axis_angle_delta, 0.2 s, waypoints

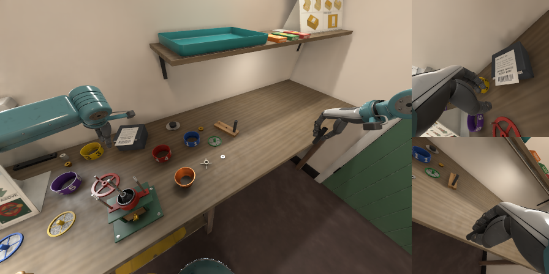R 530 -423 172, 0 0 -100, 96 28 0, 7, tips 15 34 124, 24 56 126, 7 56 125. L 522 376 146, -15 14 -98, -71 -71 0, 33, tips 15 -23 125, 24 -70 125, 7 -71 125. Base. Head 0 45. Camera 166 1 524, 71 0 -71, 0 -100 0

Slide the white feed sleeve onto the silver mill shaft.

right position: 0.0 0.0 0.0; rotation: -0.44 0.90 -0.04 0.1; gripper: 0.0; thumb: 0.1 0.9 -0.3; index: -0.2 -0.6 -0.2; middle: 0.0 -0.4 -0.2
left position: 0.0 0.0 0.0; rotation: -0.23 -0.94 -0.23 0.1; gripper: 3.3; thumb: 0.0 0.0 0.0; index: 0.0 0.0 0.0; middle: 0.0 0.1 0.0
base: 0.1 0.3 -0.8
